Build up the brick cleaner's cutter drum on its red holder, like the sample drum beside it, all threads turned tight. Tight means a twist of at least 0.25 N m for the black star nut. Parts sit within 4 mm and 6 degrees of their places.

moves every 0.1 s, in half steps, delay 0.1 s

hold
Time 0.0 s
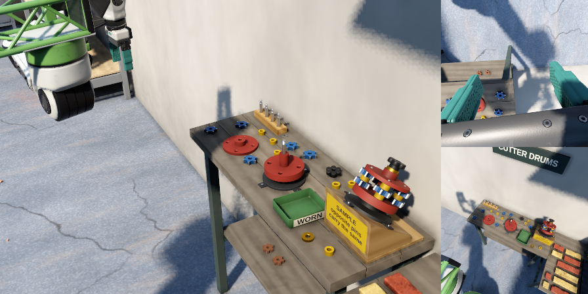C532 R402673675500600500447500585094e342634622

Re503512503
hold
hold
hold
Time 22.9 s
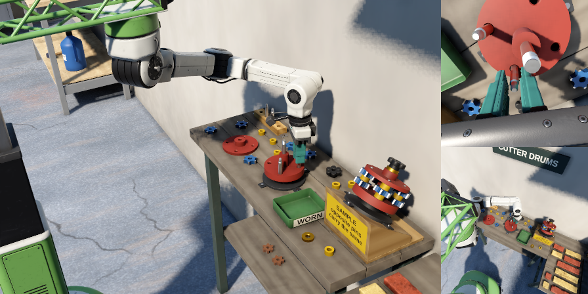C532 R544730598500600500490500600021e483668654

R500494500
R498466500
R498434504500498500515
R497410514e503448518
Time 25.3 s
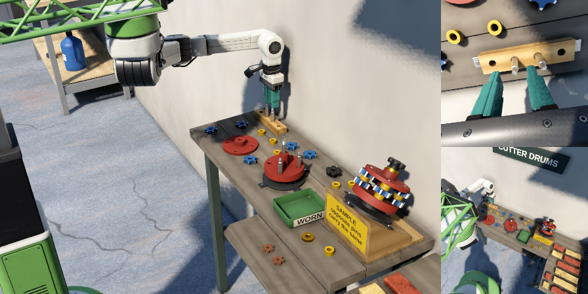C532 R531726688500600500457500590036e450660671

hold
R500502500
R502514498
R502528498
R502534498
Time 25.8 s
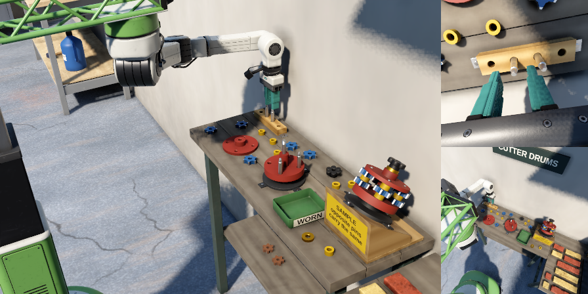C532 R531729688500600500457500590036e450662671

R500534500
R500534500
R500528500
R500516498
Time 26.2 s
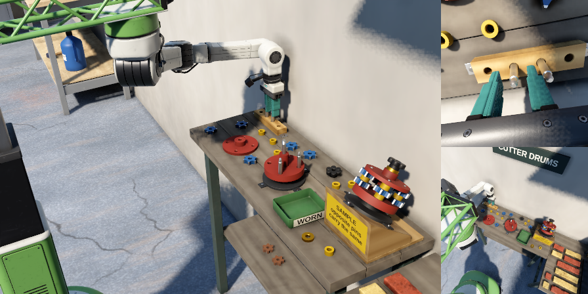C532 R531736688500600500457500590036e451665669

hold
R500500500
R500500500500500500464
hold
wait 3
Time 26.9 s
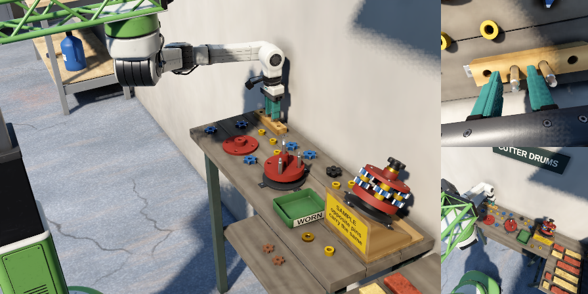C532 R531737688500600500457500590036e451666669

hold
hold
hold
hold
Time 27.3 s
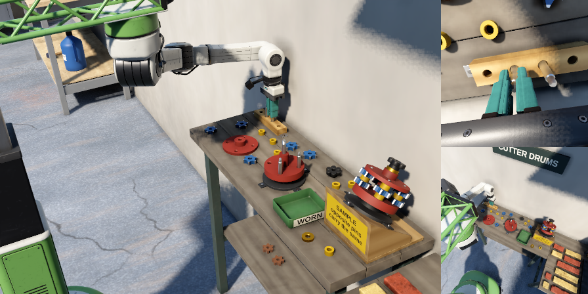C532 R531737688500600500457500590011e451666669

hold
R500494500
R500468500
R498440494e491466513
R496432466500504500500e485462515
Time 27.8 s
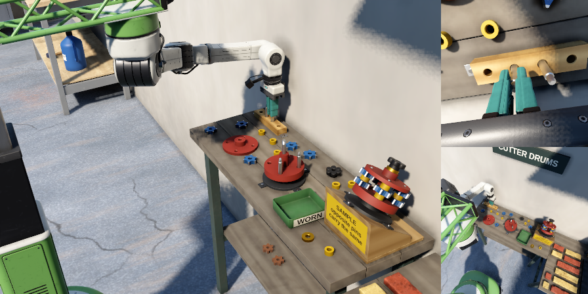C532 R531735688500600500457500590011e451665669

R493440434500508500500
R490462411500510500500
R487482401498512500500
R486496395498512500500
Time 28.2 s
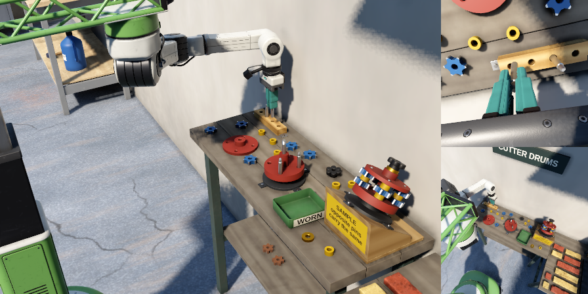C532 R530722675501600501461499592011e447660672

R486498395498512502500e500508498
R488498395498514502500e508506497
R488498395500514500500e514508495
R488500395500512500500e520512493
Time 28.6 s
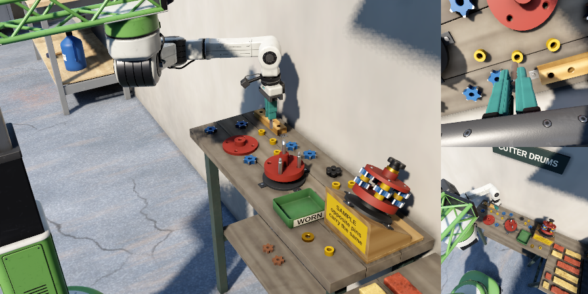C532 R526722650500600500472500596011e447662671

R489498397498512500500e524512492
R489498397498514500500e531512490
R487498397500514500500e539512487
R486498395500512500500e545512485
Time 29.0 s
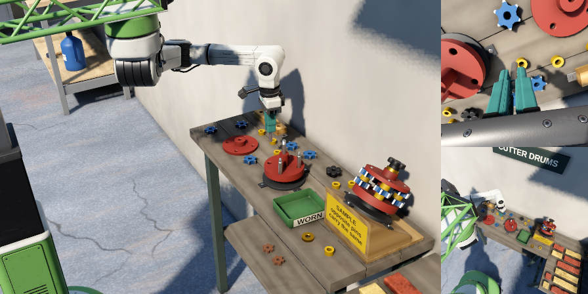C532 R524721630501600500480500598011e451664670

R489500401500512502500e553512480
R492506420498510500500e543514481
R494514444498506500500
R496510470500504500500
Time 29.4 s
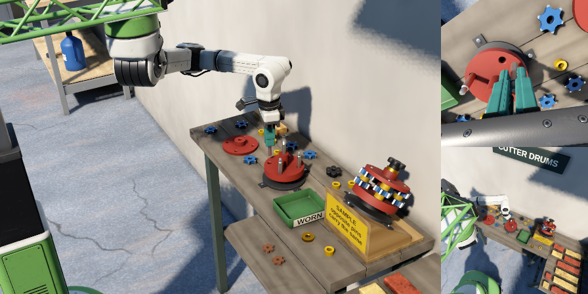C532 R522722610500600500488500599011e461667666

R497502490500502500500
hold
hold
R502508500
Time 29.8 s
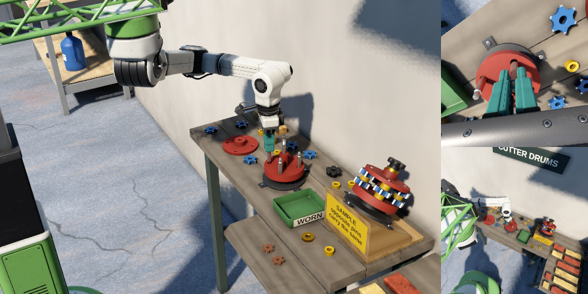C532 R521723606500600500490500599011e463668665

R500518500
R500520500
R500518500
R500518500
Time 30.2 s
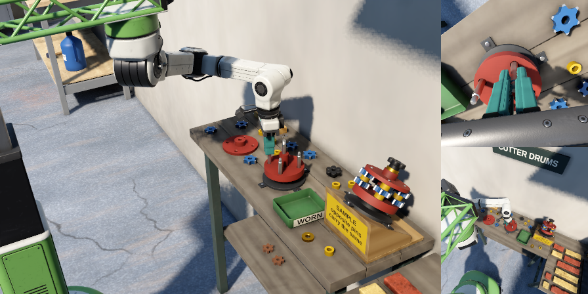C532 R521726606500600500490500599011e463670664

R500516500500500500510
R500510500
hold
R500500500
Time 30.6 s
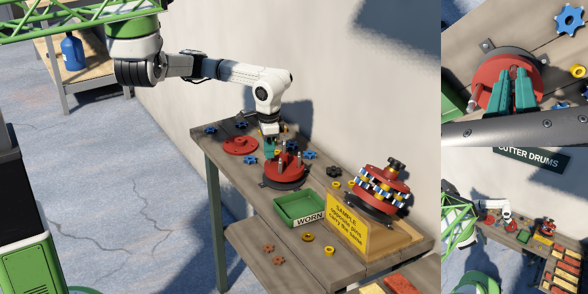C532 R521730606500600500490500599011e462672664

hold
hold
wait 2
R500466502
R500430504500500500515
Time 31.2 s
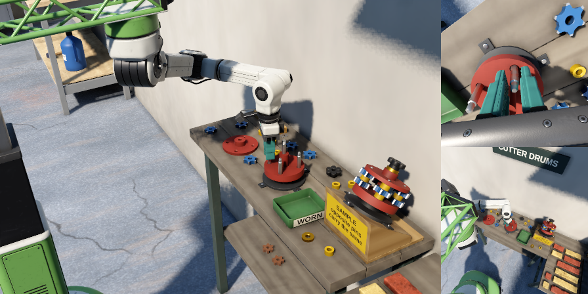C532 R521730606500600500490500599021e462672664

R501408516500498500500e507448516
R500404530e497442520
R502426560500494500500e474450524
R504458588500490500500e452470523
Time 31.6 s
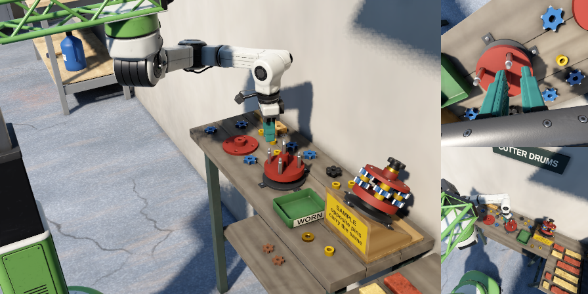C532 R522712610500600500489500599026e463662667

R505490604500488500500e443490518
R506514606500488500500e445498514
R506524608500488500500
R504524610502488500500
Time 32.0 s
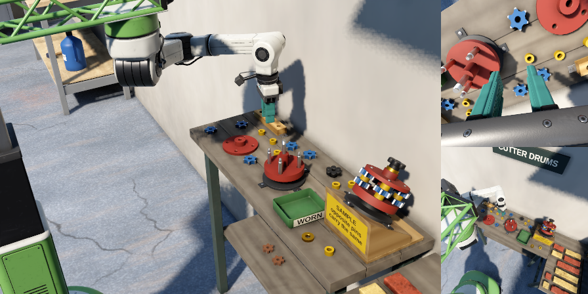C532 R523709633500600500480500598036e449658672

R504524610502488500500
R506526608500488500500
R506524608500488500500e480496503
R506524608502488500500e488494503
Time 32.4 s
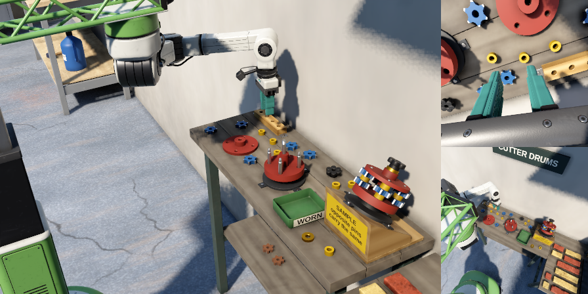C532 R524714654500600499472500596036e443660672

R506524610502488500500e498498500
R506524608502488500500e506500500
R506524608502488500500e514498499
R505524604502488498500e522500498
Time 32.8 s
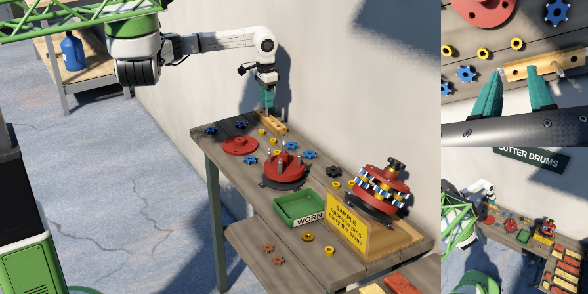C532 R525719678500600500463500593036e443659673

R506526584500490498500
R504528558500494500500
R504518530
hold
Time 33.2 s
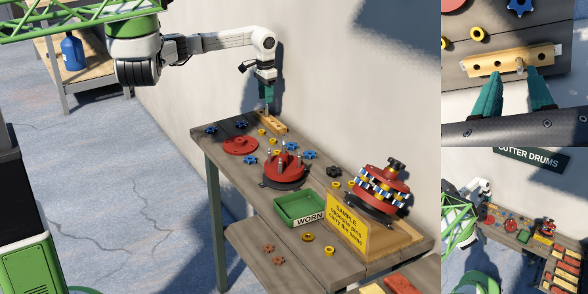C532 R526725696500600499457501590036e447660672

hold
hold
R502514500
R502528500
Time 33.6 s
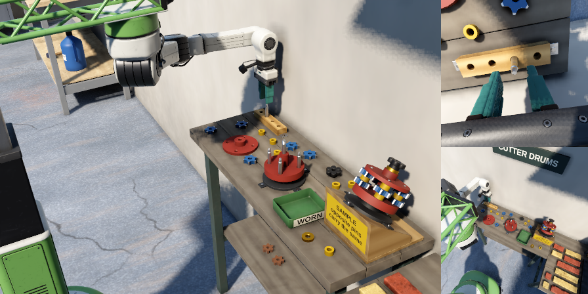C532 R526726698500600500457500590036e448660672

R502536498
R500536498502498500500
R500534500
R500528500
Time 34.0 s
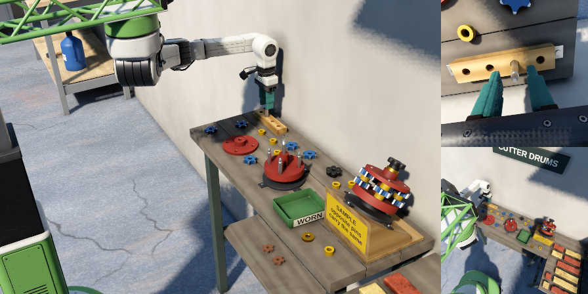C532 R526733697500600500456500590036e449664670

R500516498
R500506500
hold
R500498500500500500464
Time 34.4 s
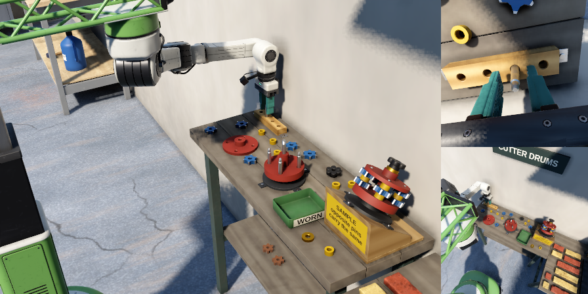C532 R526737698500600500456499590036e450666669

hold
hold
hold
hold
hold
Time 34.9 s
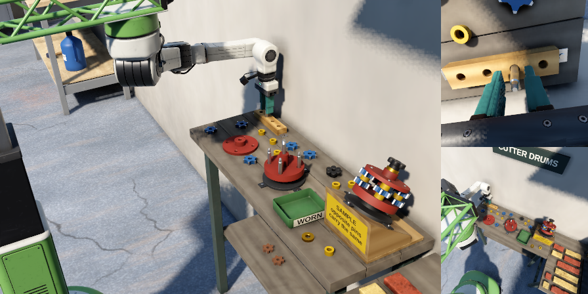C532 R526737698500600500456500590025e450666669

hold
hold
R498494500
R500468498
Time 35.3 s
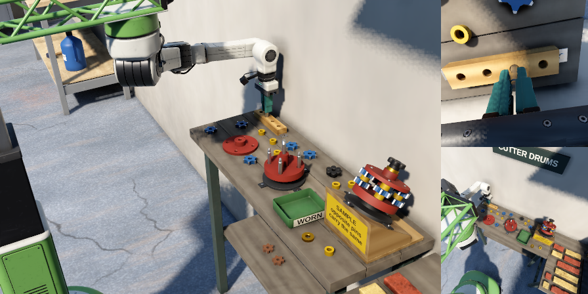C532 R526737698500600500456500590011e450666669

R501440492500502500500e489468511
R503432464500506500500e485466513
R507440431500508500500e485476509
R511464407498510500500e488494503
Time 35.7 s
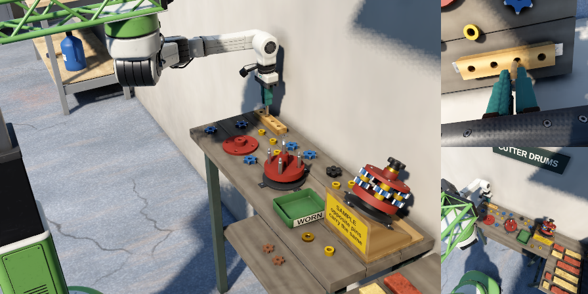C532 R527725692500600501459499591011e447660672

R513484397498512500500e498502500
R512496393498514500500e506508498
R512496393500514500500e514510495
R512498393500512500500e522512492
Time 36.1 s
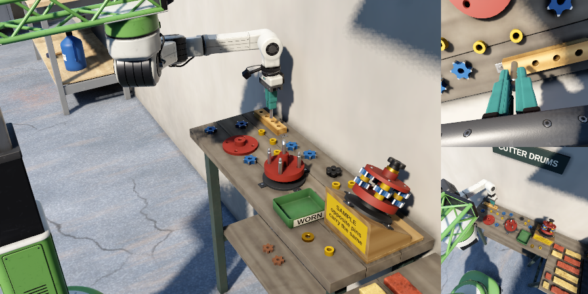C532 R529722673500600501466500594011e447660672

R514500393498512500500e528510492
R514498393498512500500e535510489
R512498393500512500500e541510487
R512498393500514500500e545508485
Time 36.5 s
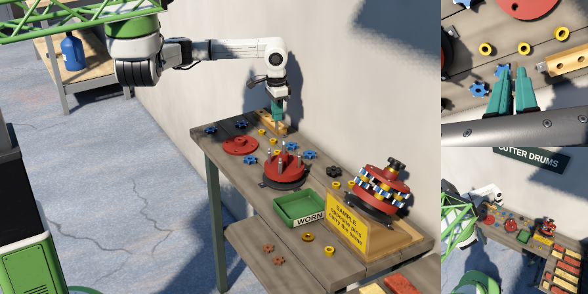C532 R532722650500600500475500597011e452662670

R513498395498514500500e551508482
R515498395498512500500e555508480
R513500397500512500500e558508476
R510506417500510500500
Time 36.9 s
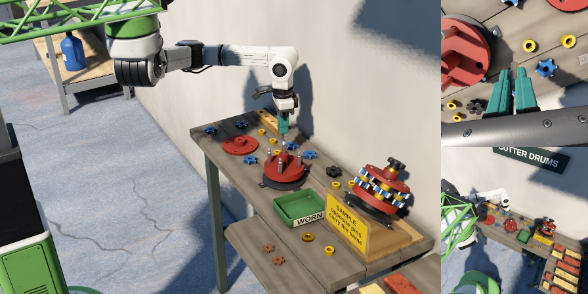C532 R535722627500600500484500599011e463664666

R506512441500506500500
R504510470
R501504490500502500500
hold
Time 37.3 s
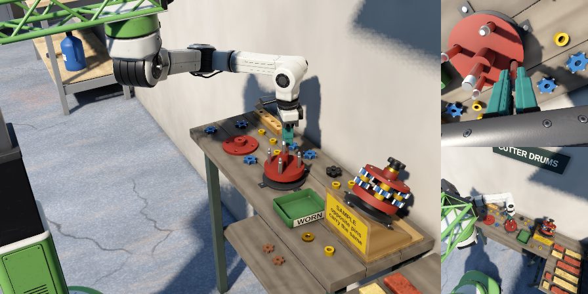C532 R537724613500600501489499599011e470666662

hold
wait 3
R500498502
hold
hold
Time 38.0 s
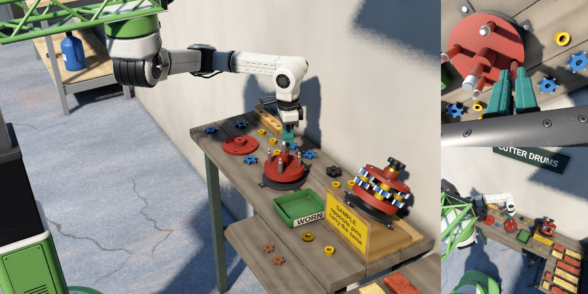C532 R537724613500600501490499600011e470666662

hold
R500508500
R500516500
R500520500
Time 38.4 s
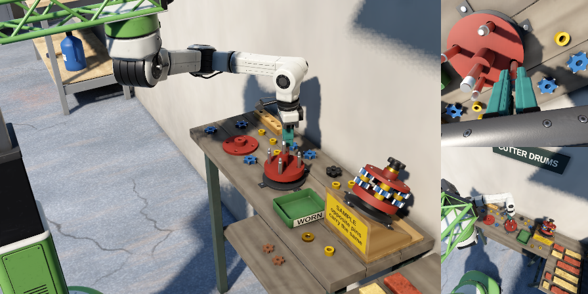C532 R537725614500600501490499599011e470667662

R500520500
R500520500500500500500
R500516500500500500510
R500510500
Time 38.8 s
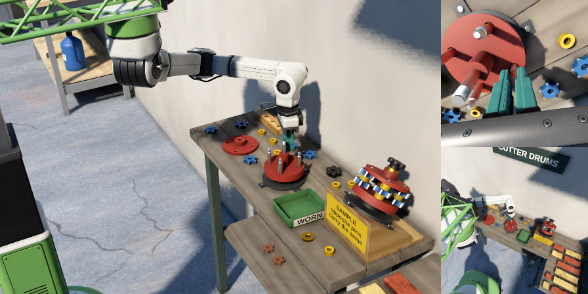C532 R537729613500600500490500599011e470669661

hold
hold
hold
hold
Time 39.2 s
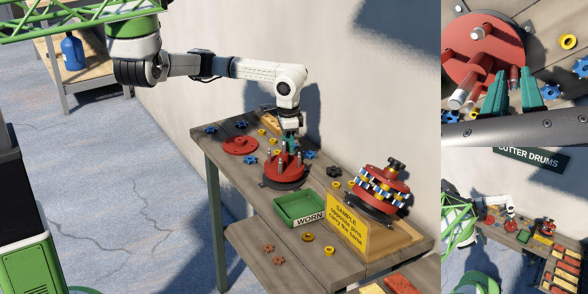C532 R537730613500600500490500599021e469670661

hold
hold
hold
R500494500
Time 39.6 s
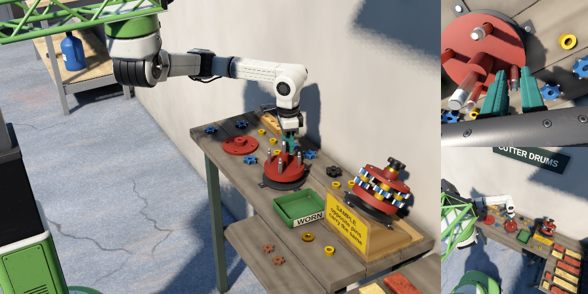C532 R537730613500600500490500599021e469670661

R500468500
R500438502500500500519e507464512
R499416508500498500500e505450516
R495414516500496500500
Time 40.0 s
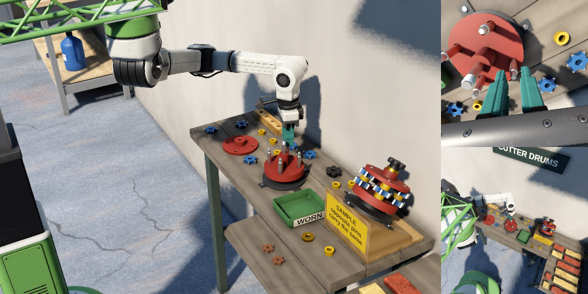C532 R537719614500600500489500599021e470664663

R489464537500492500500
R484528555500488500500
R484568563500488500500
R486582559500488500500e452536505
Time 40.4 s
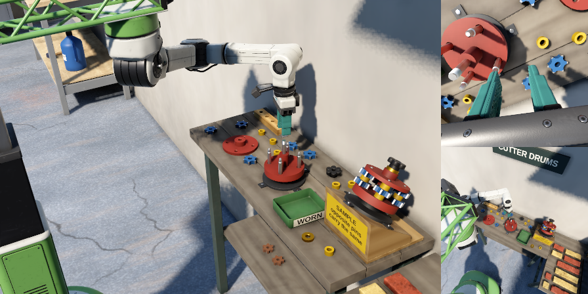C532 R534718623500600500483500599040e465663666

R486588557500488500500e458536501
R486584553500488500500e462538497
R487572541500492500500e472532494
R492556529500494500500
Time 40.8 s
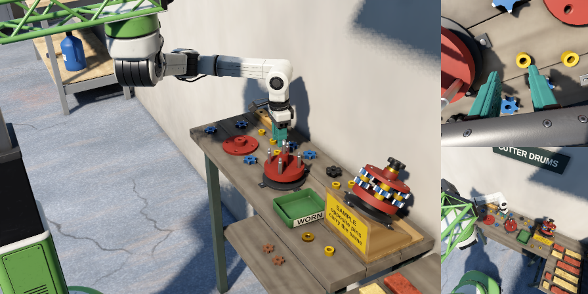C532 R532736635500600500474500597040e456671666

R497532514
R498510504
hold
hold
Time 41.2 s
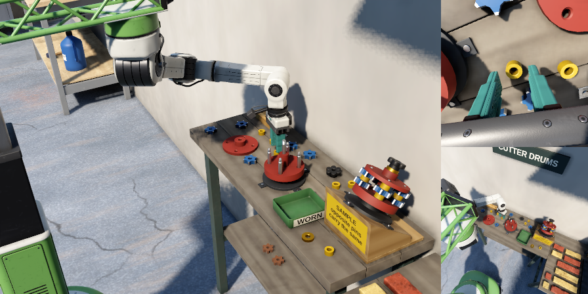C532 R531742638500600500473500596040e453674665

hold
hold
hold
R500500498
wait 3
R498512500
R498526500
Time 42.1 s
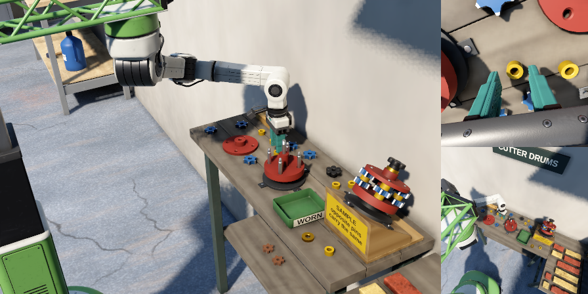C532 R531743637500600500473500596040e453675665

R498530500
R500526500
R500516500
hold
